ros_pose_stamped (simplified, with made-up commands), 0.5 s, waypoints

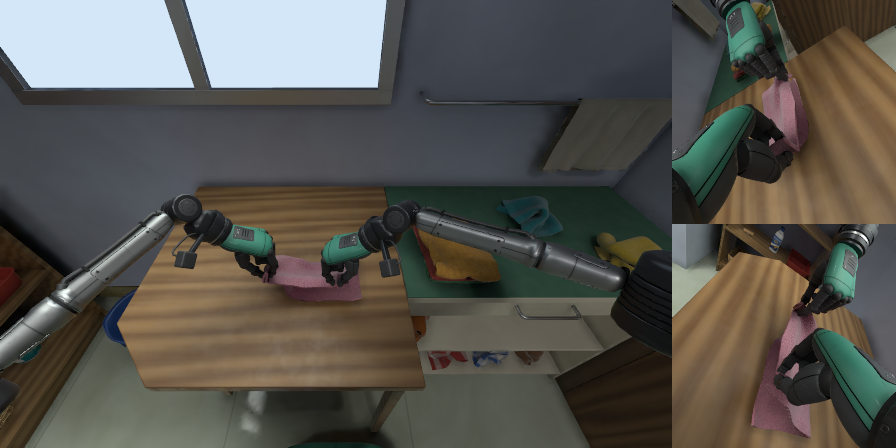R 443 -4 864, -6 4 -100, 15 99 3, 0, tips 16 43 122, 16 57 125, 6 45 63, -10 43 56, -22 42 51. L 463 164 864, -5 -3 -100, -19 98 -2, 0, tips 15 -43 121, 16 -60 124, 7 -45 63, -10 -43 56, -22 -41 51. Base. Head 0 41. Camera 109 0 1375, 71 0 -70, 0 -100 0
right_pose: {position: {x: 0.4434, y: -0.0045, z: 0.8638}, orientation: {x: -0.076, y: -0.997, z: -0.018, w: 0.030}}
right_gripper: {position: 0.0000}
right_thumb: {thumb_x: 0.0160, thumb_y: 0.0427, thumb_z: 0.1224}
right_index: {index_x: 0.0164, index_y: 0.0567, index_z: 0.1250}
right_middle: {middle_x: 0.0065, middle_y: 0.0450, middle_z: 0.0627}
right_ring: {ring_x: -0.0105, ring_y: 0.0426, ring_z: 0.0557}
right_little: {little_x: -0.0220, little_y: 0.0417, little_z: 0.0512}
left_pose: {position: {x: 0.4631, y: 0.1645, z: 0.8642}, orientation: {x: 0.095, y: -0.995, z: 0.014, w: 0.025}}
left_gripper: {position: 0.0000}
left_thumb: {thumb_x: 0.0149, thumb_y: -0.0434, thumb_z: 0.1212}
left_index: {index_x: 0.0164, index_y: -0.0595, index_z: 0.1242}
left_middle: {middle_x: 0.0067, middle_y: -0.0448, middle_z: 0.0627}
left_ring: {ring_x: -0.0102, ring_y: -0.0428, ring_z: 0.0557}
left_little: {little_x: -0.0220, little_y: -0.0415, little_z: 0.0509}
base: {forward: 0.0000, left: 0.0000, turn_left: 0.000}
head: {pan: 0.000, tilt: 0.722}

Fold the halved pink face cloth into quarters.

right_pose: {position: {x: 0.4751, y: -0.0116, z: 0.9152}, orientation: {x: -0.216, y: -0.973, z: -0.041, w: 0.073}}
right_thumb: {thumb_x: 0.0195, thumb_y: 0.0708, thumb_z: 0.1072}
right_index: {index_x: 0.0233, index_y: 0.0227, index_z: 0.1059}
right_middle: {middle_x: 0.0065, middle_y: 0.0450, middle_z: 0.0626}
right_ring: {ring_x: -0.0107, ring_y: 0.0427, ring_z: 0.0555}
right_little: {little_x: -0.0216, little_y: 0.0417, little_z: 0.0512}
left_pose: {position: {x: 0.4889, y: 0.1669, z: 0.9161}, orientation: {x: 0.229, y: -0.970, z: 0.036, w: 0.067}}
left_thumb: {thumb_x: 0.0192, thumb_y: -0.0683, thumb_z: 0.1079}
left_index: {index_x: 0.0219, index_y: -0.0285, index_z: 0.1081}
left_middle: {middle_x: 0.0066, middle_y: -0.0448, middle_z: 0.0627}
left_ring: {ring_x: -0.0103, ring_y: -0.0430, ring_z: 0.0553}
left_little: {little_x: -0.0215, little_y: -0.0411, little_z: 0.0509}
base: {forward: 0.0001, left: -0.0001, turn_left: 0.000}
